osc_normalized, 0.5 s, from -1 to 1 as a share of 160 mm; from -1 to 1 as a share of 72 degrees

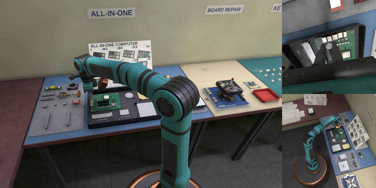R 516 427 78, -1 0 -100, 99 11 -1, 18. Camera -293 213 786, 75 -8 -65, -7 -100 3

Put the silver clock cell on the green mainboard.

[0.141, -0.613, -0.086, 0.003, -0.001, 0.015, 0.99]
